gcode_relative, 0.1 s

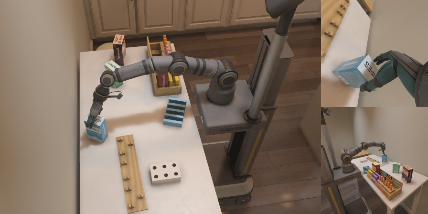R 698 107 141, 23 -14 -96, 50 87 0, 74, tips 13 -4 104, 18 82 105, 3 82 106. Base. Camera 534 1112 1373, -9 -64 -76, -99 14 1

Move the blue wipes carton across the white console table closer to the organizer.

G91 G1 X0.1 Y0.4 Z-2.4 A0.0 B0.0 C0.0 S73.6
